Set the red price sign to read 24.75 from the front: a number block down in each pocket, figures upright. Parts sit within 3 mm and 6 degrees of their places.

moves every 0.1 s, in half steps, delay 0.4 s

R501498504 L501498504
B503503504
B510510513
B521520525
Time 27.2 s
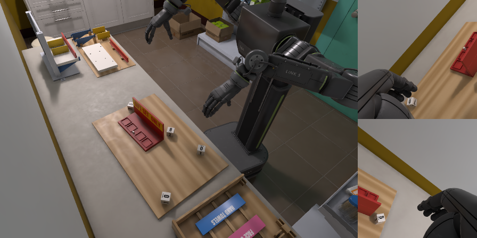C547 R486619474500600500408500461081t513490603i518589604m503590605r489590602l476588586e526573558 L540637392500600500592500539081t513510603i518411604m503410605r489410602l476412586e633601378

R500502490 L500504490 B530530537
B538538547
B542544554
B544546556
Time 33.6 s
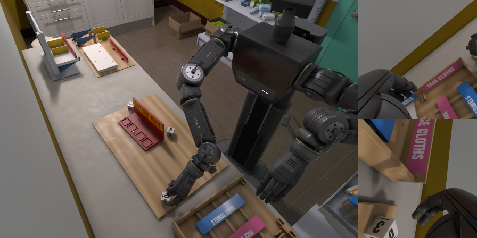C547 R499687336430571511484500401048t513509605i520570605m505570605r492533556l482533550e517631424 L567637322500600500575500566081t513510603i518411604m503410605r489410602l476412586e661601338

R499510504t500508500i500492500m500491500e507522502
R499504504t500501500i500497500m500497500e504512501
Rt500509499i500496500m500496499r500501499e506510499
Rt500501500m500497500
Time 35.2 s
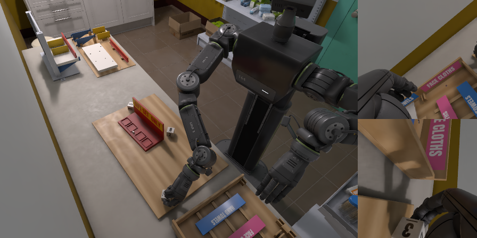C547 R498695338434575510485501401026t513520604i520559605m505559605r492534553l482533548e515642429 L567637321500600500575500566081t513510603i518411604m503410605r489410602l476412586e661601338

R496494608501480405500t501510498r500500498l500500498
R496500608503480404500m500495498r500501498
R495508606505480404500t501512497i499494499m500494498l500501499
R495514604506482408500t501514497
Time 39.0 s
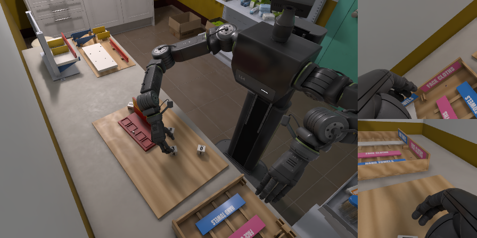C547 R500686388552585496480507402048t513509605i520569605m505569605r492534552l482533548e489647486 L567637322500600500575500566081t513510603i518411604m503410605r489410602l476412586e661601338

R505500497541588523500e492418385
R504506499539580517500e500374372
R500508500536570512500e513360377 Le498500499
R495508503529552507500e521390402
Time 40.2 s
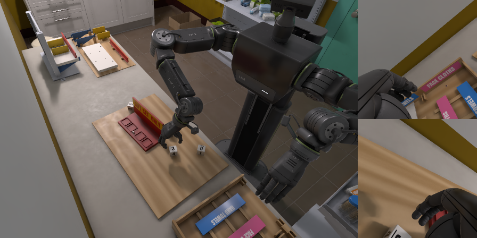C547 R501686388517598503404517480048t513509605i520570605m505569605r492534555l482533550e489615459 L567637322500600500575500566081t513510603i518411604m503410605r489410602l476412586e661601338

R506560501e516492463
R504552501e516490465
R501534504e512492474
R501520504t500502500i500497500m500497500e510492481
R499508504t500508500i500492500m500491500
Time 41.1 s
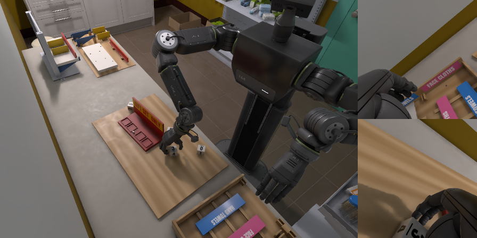C547 R502697388517598504403517482047t513509605i520569605m505569605r492534555l482533550e492613453 L567637321500600500575500566081t513510603i518411604m503410605r489410602l476412586e661601338

Rt500503500i500498500m500498500r500500501
Rt501517496i499492498m500493497r500500498l500500499
R499496502t502527491i499488497m499489495l500500498
R494488499500502500500t503526491i499487497m499488496r500500497
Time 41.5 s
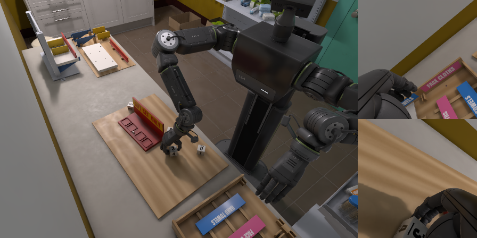C547 R502698388517598503403517482033t513517604i520563605m505562605r492534555l482533549e493612452 L567637322500600500575500566081t513510603i518411604m503410605r489410602l476412586e661601338

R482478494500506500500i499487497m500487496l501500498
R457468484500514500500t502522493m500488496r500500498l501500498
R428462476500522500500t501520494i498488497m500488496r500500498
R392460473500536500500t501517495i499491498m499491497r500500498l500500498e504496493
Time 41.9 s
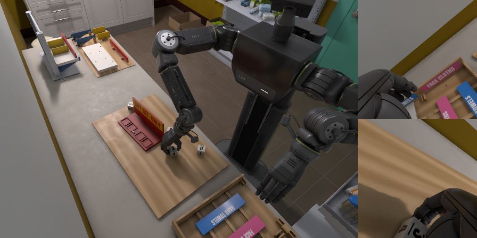C547 R502698388517598503403517482027t513520604i520560605m505560604r492534554l482533549e493613452 L567637322500600500575500566081t513510603i518411604m503410605r489410602l476412586e661601338

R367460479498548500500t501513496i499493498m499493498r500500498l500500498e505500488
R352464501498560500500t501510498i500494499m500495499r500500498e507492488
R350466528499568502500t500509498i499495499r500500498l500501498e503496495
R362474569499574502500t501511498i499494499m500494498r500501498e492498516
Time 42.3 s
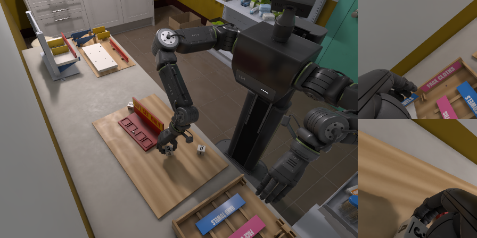C547 R496693385517598503402518488027t513520604i520560605m506560605r492534552l483533547e493611452 L567637322500600500575500566081t513510603i518411604m503410605r489410602l476412586e661601338

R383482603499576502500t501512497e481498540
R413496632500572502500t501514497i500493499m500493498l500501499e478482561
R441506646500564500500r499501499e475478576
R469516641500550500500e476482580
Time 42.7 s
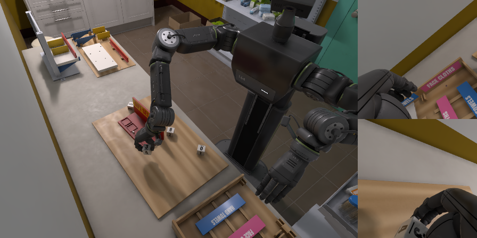C547 R472687383518598497404518520028t513519604i520560605m505560605r492533549l482533544e493610451 L567637321500600500575500566081t513510603i518411604m503410605r489410602l476412586e661601338

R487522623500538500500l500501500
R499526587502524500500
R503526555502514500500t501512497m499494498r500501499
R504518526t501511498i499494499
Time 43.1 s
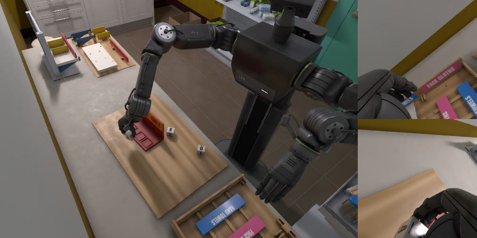C547 R455686402514598489420518558027t513519604i520560605m506560605r492534548l482534543e490608461 L567637322500600500575500566081t513510603i518411604m503410605r489410602l476412586e661601338

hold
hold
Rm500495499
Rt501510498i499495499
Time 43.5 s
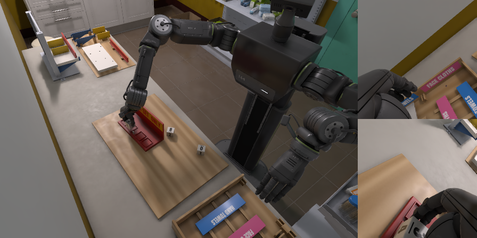C547 R454690419512598487432518571028t513519604i520559605m506560605r491535547l482535543e487607472 L567637322500600500575500566081t513510603i518411604m503410605r489410602l476412586e661601338

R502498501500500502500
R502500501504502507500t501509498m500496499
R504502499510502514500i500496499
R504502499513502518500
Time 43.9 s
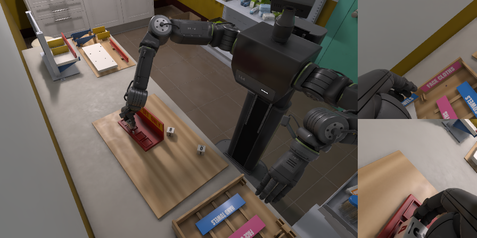C547 R454691420512598487433518572028t513519604i520559605m505560605r491536547l482535543e487608472 L567637322500600500575500566081t513510603i518411604m503410605r489410602l476412586e661601338

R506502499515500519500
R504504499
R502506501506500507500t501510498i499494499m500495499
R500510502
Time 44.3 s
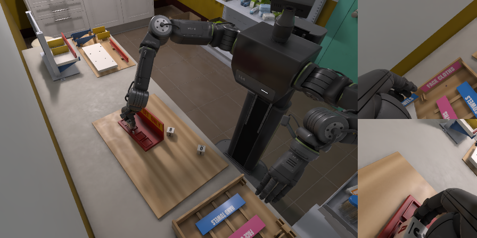C547 R454691420509599489433514573028t513519604i520560605m505560605r491536547l482535543e487607471 L567637322500600500575500566081t513510603i518411604m503410605r489410602l476412586e661601338

R501512504m500495498
R500512502
R502510501
R502506501
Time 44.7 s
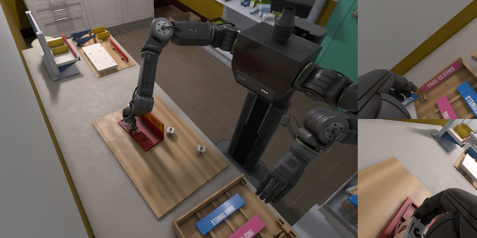C547 R454692420500600496432503573028t513519604i520560605m505560605r491536547l482535543e488608467 L567637322500600500575500566081t513510603i518411604m503410605r489410602l476412586e661601338

hold
hold
hold
hold
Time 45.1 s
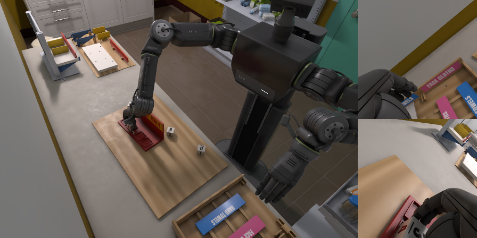C547 R454695420500600496432503573028t513519604i520560605m506559605r491536547l482535543e488609466 L567637322500600500575500566081t513510603i518411604m503410605r489410602l476412586e661601338

R500500502t500506499i500497499m500498499
R500502502t499500500i500500501m500500501
R500500502t500499500i500501500m500501500
R500498502t500498500i500502500m500502500
R501486504t500498500i500502500
R501470504t500501500i500499500m500499500
R506442501t500496500i500505500m500505500r500500501l500500501e506460507
R517418496500496500500t500492500i500508499m500508500r500497503l500498504e511440503
R544400485500492500500r500498505l500499503e523414494
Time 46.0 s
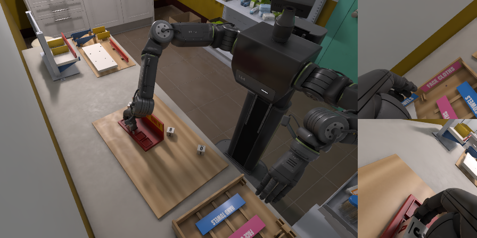C547 R454695420500600496432503573031t513517604i520561606m506561605r491536547l482535543e488610466 L567637322500600500575500566081t513510603i518411604m503410605r489410602l476412586e661601338

R573396472502484500500i500504500r500499503l501498504e537400483
R604410460502478500500r500500502l500500502e551394465
R624434453502474500500r500500502e565400445
R638462450502470501500l500500501e565422437
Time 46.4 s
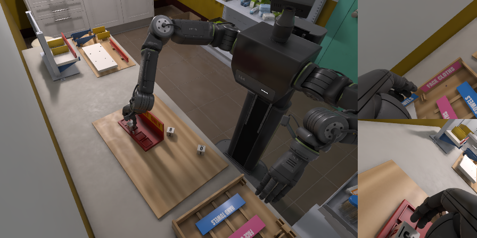C547 R455687420500600496432503573040t513513605i520566606m506566605r491535548l482535544e488604468 L567637322500600500575500566081t513510603i518411604m503410605r489410602l476412586e661601338

R644482448504470499500r500500502e565444430
R646500448504468499500r500500502l501500501e560468426
R645512446504468499500e557484422
R645524446502468500500r500500502l500500501e554500419
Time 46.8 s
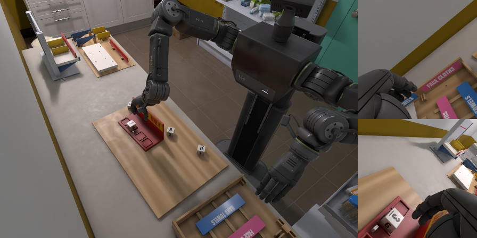C547 R470672414500600496424503565048t513509605i520570606m506569605r492534552l481534548e496586463 L567637322500600500575500566081t513510603i518411604m503410605r489410602l476412586e661601338

R643532446502470500500e555514414
R642542449502470500500e549532414
R636550450501470498500e530560421
R621554456500474498500e522572429
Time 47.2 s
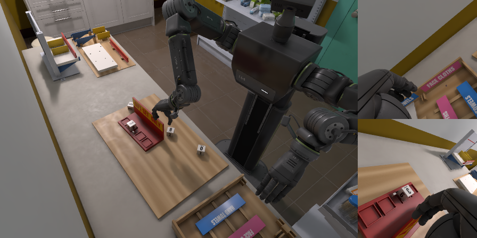C547 R494670404500600498413501550048t513509605i520570606m506569605r492533554l482534549e507578451 L567637322500600500575500566081t513510603i518411604m503410605r489410602l476412586e661601338

R599554466500478498500
R567546478
R540536488500492500500
R517522496
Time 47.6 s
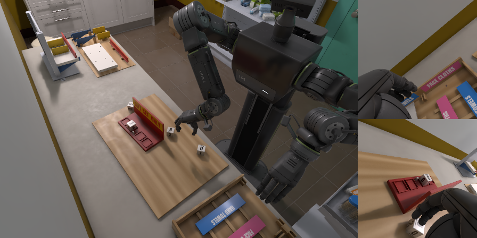C547 R518677395499600500406499534048t513509605i520570606m506569605r492533556l482533549e515582437 L567637322500600500575500566081t513510603i518411604m503410605r489410602l476412586e660601338

R506510501
hold
hold
hold
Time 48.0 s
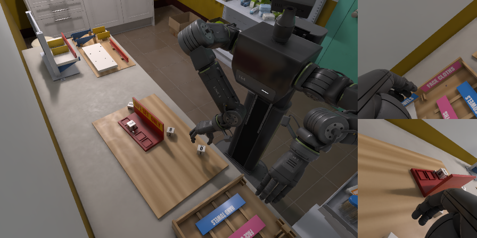C547 R531685390499600500403499524048t513509605i520570606m506569605r492533556l482533549e519592428 L567637321500600500575500566081t513510603i518411604m503410605r489410602l476412586e660601338

R501522504500498498500e489526497
R501546504e485548491
R499558504e486558487
R499552502e493550487
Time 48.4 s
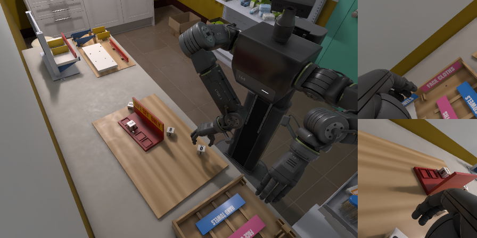C547 R532686389499600500403499524048t513509605i520570606m506569605r492533556l482533549e520593427 L567637322500600500575500566081t513510603i518411604m503410605r489410602l476412586e660601338

R500536502
R503522503t500503500i500498500m500497500l501499501
R501510504t500509500i500492500m500492500
R501504504t500505500i500494500m500495500
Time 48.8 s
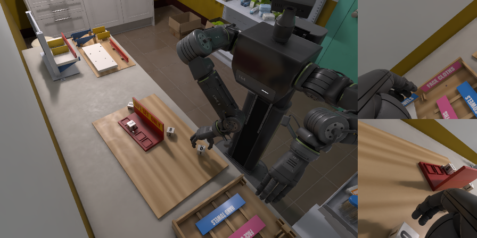C547 R532693390500600501403500523048t513509605i520570606m506569605r492533556l482533549e518599426 L567637322500600500575500566081t513510603i518411604m503410605r489410602l476412586e660601338

Rt500509499i500496499m499496499r500500499l500500499
Rt500501500i500498500m500498500l500500499
Rt500503500i500495500m500496500
Rt500503500
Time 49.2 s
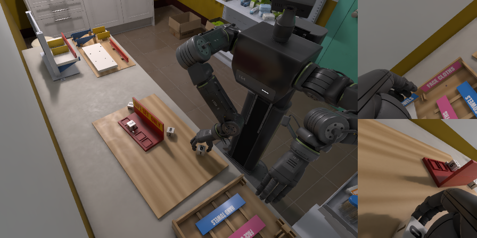C547 R532697390500600500403500523039t513514605i520565606m506564605r492533556l482533550e518603424 L567637322500600500575500566081t513510603i518411604m503410605r489410602l476412586e661601338

Rt501510498i499495499m500496499
R498498500t502522494i499491498m499491497r500500498l500501498
R491494496498494500500t503528490i499488496m499488495l501500498
R480488486498486500500t502524492m499489496r500500497l501500498e484500512
R460480471500468500500t502522493i499487497m500488496l501500498e469500524
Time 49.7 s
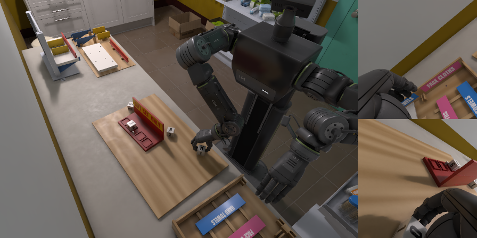C547 R532698390500600500403500523030t513517604i520560605m506560605r492533555l482533549e518603424 L567637322500600500575500566081t513510603i518411604m503410605r489410602l476412586e660601338

R438476457500448500500t501520494i499488497m500489497r500500498e448504541
R413474449500428500500t501519495i499489498m500490498r500500498l500500498
R401474450498412500500t501516496i499492498m500492498r500500498l500500498e431492570
R395474458498404500500t501513497i499494499m500494498r500500498e416508593
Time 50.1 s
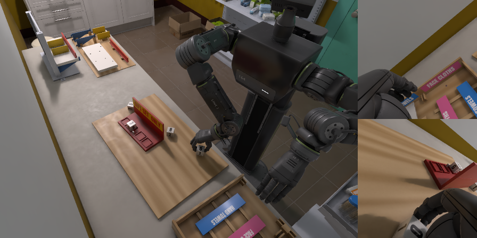C547 R531697388500600500402500520026t513521604i520560605m505560604r492533553l483533547e517603425 L567637322500600500575500566081t513510603i518411604m503410605r489410602l476412586e660601338

R396476470498400500500t501510498i499495499m500495498r500501498l500501498e408524611
R398478486498400500500t501508499i499496500m499496499e413532622
R399480498499400502500i499496499e429524620
R404482511498400500500t501509498r500501499l500501499e442524617
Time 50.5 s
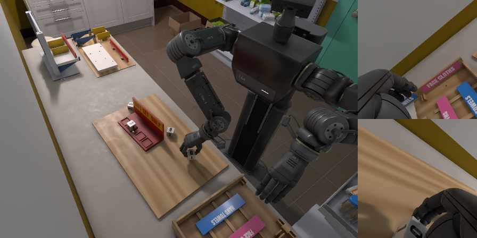C547 R518693380501600501401501483027t512520604i520559605m506559605r492533550l482533545e508602433 L567637322500600500575500566081t513510603i518411604m503410605r489410602l476412586e660601338

R408484520498402500500t501508498l500501500e453528612
R417486531498408500500i500497499m500497499r500501500e465530599
R426488535496416501500t501510498i500495499m500496498r499501500e477520576
R433490539496424501500t501514497i499493499m500494498e483530564
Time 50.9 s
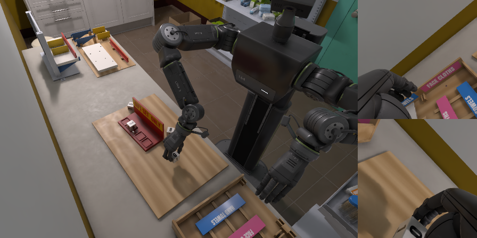C547 R501690376501600501427501431028t513519605i520560606m505560605r492534549l482534543e493606452 L567637322500600500575500566081t513510603i518411604m503410605r489410602l476412586e661601338

R437492544496424501500t501516496i499492498m500493497r500501499e484566568
R437494554498422500500r500501499
R436498575498414499500m500493498
R436500590498408499500
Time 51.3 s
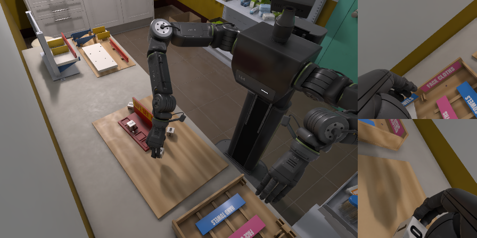C547 R487688380500600502474502403028t513519604i520560605m505560605r492535548l482535543e487610469 L567637322500600500575500566081t513510603i518411604m503410605r489410602l476412586e661601338

R443506596496410499500t501517496m500493498
R453514596498420499500t501516496
R469520576498440500500l500500499
R482522552500462500500t501515496
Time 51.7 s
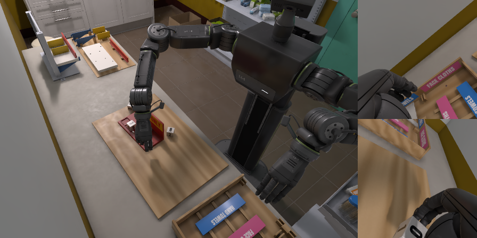C547 R475687389499600501519501402027t513520604i520559605m505559604r491536547l482535543e485621480 L567637322500600500575500566081t513510603i518411604m503410605r489410602l476412586e661601338

R492518527
R499510513502492501500
Rt501514496i499493499
hold
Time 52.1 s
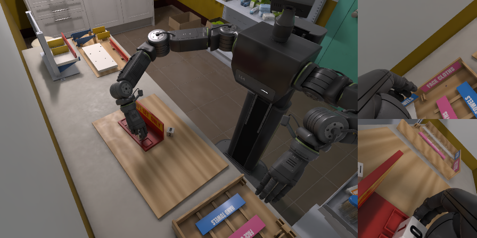C547 R466689404500600499561499421027t513520604i520559605m506559605r491536547l482535543e485629485 L567637322500600500575500566081t513510603i518411604m503410605r489410602l476412586e661601338

hold
R502504500500502502500
R502510500501502504500
R502514501
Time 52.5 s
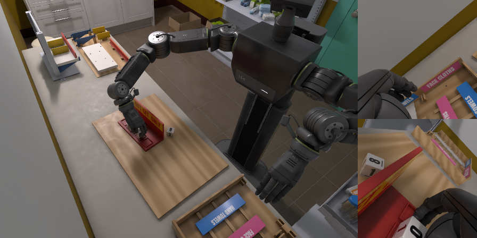C547 R465691408500600499568499427027t513520604i520560605m506559605r491536547l482535542e485630485 L567637322500600500575500566081t513510603i518411604m503410605r489410602l476412586e661601338

R502514501e501500494
R502512501
R500510502
hold
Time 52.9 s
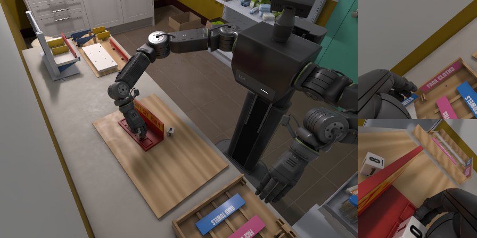C547 R465692408499600500568500426027t513520604i519560605m506559605r491536547l482535542e485631484 L567637322500600500575500566081t513510603i518411604m503410605r489410602l476412586e661601338

hold
R502500501
hold
hold
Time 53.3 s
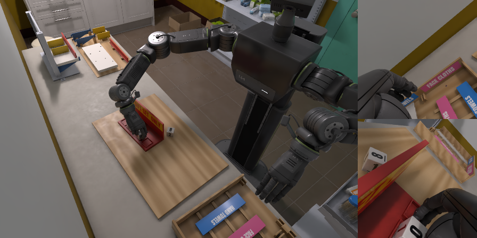C547 R465694408498600500567501426027t513520604i519560605m506559605r491536547l482535542e485631484 L567637322500600500575500566081t513510603i518411604m503410605r489410602l476412586e661601338

Rt500507498i500497499m500497499
R502502501t500501500i500501500m500500501
R502500501t500499500m500501500
R500498502t500499500i500502500m500502500
R500486502t500498500i500502500m500502499
R502472500500502500500t500501500i500501500m500501500
R512452483500506500500t500495500i500505500m500505500r500499501l500500501
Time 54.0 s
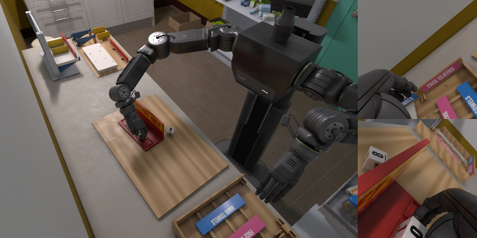C547 R465695408498600500567501426029t513518604i520560605m506560605r491536547l482535542e485631484 L567637322500600500575500566081t513510603i518411604m503410605r489410602l476412586e661601338

R526440463499514502500t500493500i500507500m500507500r500500503l501498502
R551434432495526505500t500493500r500499503l500499503e496460491
R573432412494542510500m500504500r500499506l500499505
R595432415491558515500l500499504
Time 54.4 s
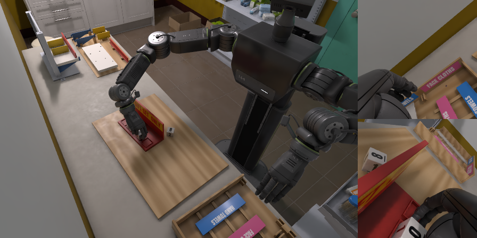C547 R465693408498600500567501426033t512517604i520562605m506562605r491536547l482535542e485630484 L567637322500600500575500566081t513510603i518411604m503410605r489410602l476412586e661601338

R608434435492570516500i500501500r500499504l501499503
R611446483490576519500r500500502l501499502e505412519
R608460531490576517500r500500501e505442538
R593484576492572516500l500500501e503480561
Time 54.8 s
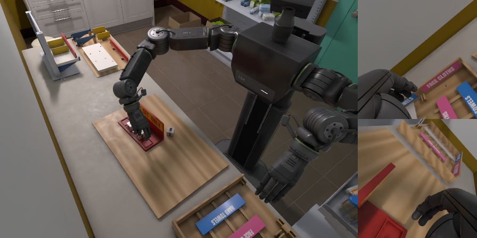C547 R472683398495600499557502418046t512510604i520569605m506569605r492535551l482534546e485624484 L567637322500600500575500566081t513510603i518411604m503410605r489410602l476412586e661602338

R573512606494566516500
R549540609495554514500
R532562595498538509500
R518564566499522504500
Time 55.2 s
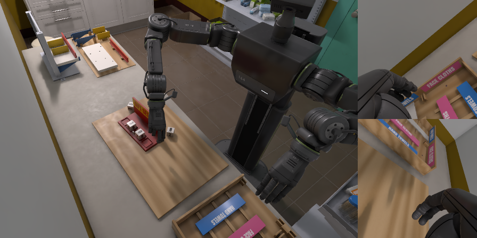C547 R489674392483599500518503402048t512509604i520569605m506570605r492534555l482532549e485610486 L567637321500600500575500566081t513510603i518411604m503410605r489410602l476412586e661601338

R509556537
R504536516
R501518506502502500500
hold
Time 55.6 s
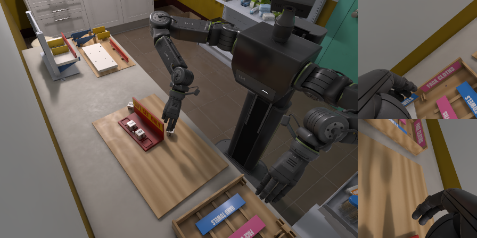C547 R499678409475597504484500401048t512509604i520569605m506570605r492534555l482532550e486615498 L567637322500600500575500566081t513510603i518411604m503410605r489410602l476412586e661601338

hold
R500500502
hold
hold
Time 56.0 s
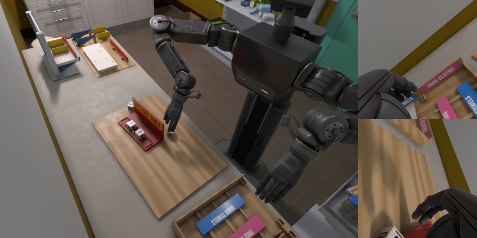C547 R500686413475597505480500402048t512509604i520569605m506570605r492534555l482532550e486620500 L567637322500600500575500566081t513510603i518411604m503410605r489410602l476412586e660601338

hold
R500500502
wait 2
R500504502
R499524502499500502500
R497546503
R497556503e499526488
R497550503
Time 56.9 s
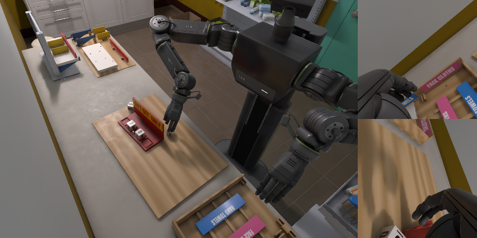C547 R500686413475597506479500402048t512509604i520569605m506570605r492534555l482532550e486620499 L567637322500600500575500566081t513510603i518411604m503410605r489410602l476412586e661601338

R499536502
R500520502t500503500i500497500m500498500
R500510502t500509500i500492500m500492500
R500504502t500502500i500498500m500497500
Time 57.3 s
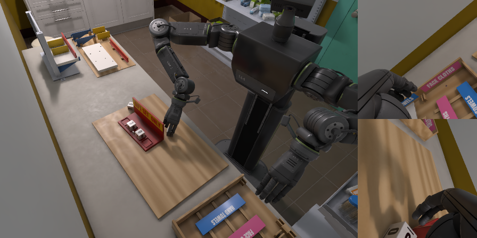C547 R500693414474597505479500402048t512509604i520569605m506570605r492534555l482532550e486623499 L567637322500600500575500566081t513510603i518411604m503410605r489410602l476412586e661601338

Rt501509499i500496500m499496500l500500499
Rt500501500l501500500
Rt500503500i500495500m500496500
Rt500503500i500495500m500496500l500500501
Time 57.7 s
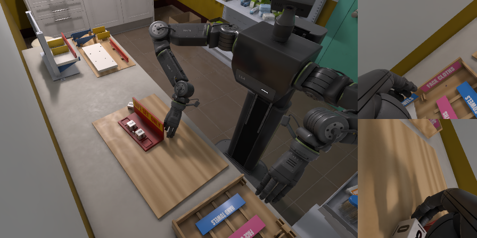C547 R499697414474596505479500402038t512514604i520565605m506565605r492534555l482532550e486625498 L567637322500600500575500566081t513510603i518411604m503410605r489410602l476412586e661601338

Rt500503500m500496500
R502498501t501509498i500496499m500497499l500501499
R508490498t502521494i499491497m500492497r500500497l501500498
R517482492500498500500t503528490i499487496m500488495l501500498
